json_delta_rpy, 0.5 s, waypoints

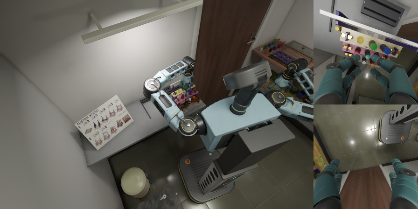R 193 -453 214, 0 1 -100, 2 100 1, 112, tips 19 -66 131, 19 66 131, -19 66 131, -19 -66 131. L 454 55 191, -1 -1 -100, 50 -86 0, 24, tips 19 20 131, 19 -20 131, -19 -20 131, -19 19 131. Base. Camera -241 421 1061, 58 -11 -81, -29 -95 -8

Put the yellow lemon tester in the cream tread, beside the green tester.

{"right": {"position": {"x": -0.1, "y": 0.7, "z": 0.4}, "rotation": {"roll": -0.1, "pitch": 0.0, "yaw": 0.0}, "thumb": {"thumb_x": 0.0, "thumb_y": 0.1, "thumb_z": 0.0}, "index": {"index_x": 0.0, "index_y": -0.1, "index_z": 0.0}, "middle": {"middle_x": 0.0, "middle_y": -0.1, "middle_z": 0.0}, "ring": {"ring_x": 0.0, "ring_y": 0.1, "ring_z": 0.0}}, "left": {"position": {"x": -14.1, "y": 134.5, "z": -53.0}, "rotation": {"roll": -4.3, "pitch": 7.7, "yaw": 32.1}, "index": {"index_x": 0.0, "index_y": -0.1, "index_z": 0.0}, "middle": {"middle_x": 0.0, "middle_y": 0.0, "middle_z": -0.1}, "ring": {"ring_x": 0.0, "ring_y": 0.3, "ring_z": 0.1}}}
